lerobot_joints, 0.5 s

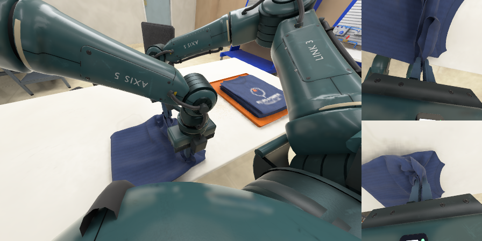R joints 117 28 -125 93 -55 76 50, 448 -141 95, -20 1 -98, 0 -100 -1, 5. L joints 125 -16 -107 100 -58 61 102, 258 -138 95, 1 0 -100, 0 -100 0, 7. Torso joints 251. Base. Camera 102 -35 430, 62 -30 -72, -43 -90 0
{"right_j1.pos": 117.4, "right_j2.pos": 27.8, "right_j3.pos": -124.8, "right_j4.pos": 92.9, "right_j5.pos": -55.3, "right_j6.pos": 76.4, "right_j7.pos": 50.3, "right_grip.pos": 5, "left_j1.pos": 124.6, "left_j2.pos": -15.5, "left_j3.pos": -107.4, "left_j4.pos": 100.1, "left_j5.pos": -57.9, "left_j6.pos": 61.3, "left_j7.pos": 101.8, "left_grip.pos": 7, "t1.pos": 251.5, "forward.pos": 0.0, "left.pos": 0.0, "turn_left.pos": 0.0}

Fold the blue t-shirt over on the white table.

{"right_j1.pos": 112.8, "right_j2.pos": 28.0, "right_j3.pos": -126.8, "right_j4.pos": 92.4, "right_j5.pos": -58.8, "right_j6.pos": 72.1, "right_j7.pos": 49.7, "right_grip.pos": 4, "left_j1.pos": 119.7, "left_j2.pos": -19.4, "left_j3.pos": -112.0, "left_j4.pos": 98.1, "left_j5.pos": -62.5, "left_j6.pos": 57.3, "left_j7.pos": 103.9, "left_grip.pos": 4, "t1.pos": 252.7, "forward.pos": 0.0, "left.pos": 0.1, "turn_left.pos": 0.0}
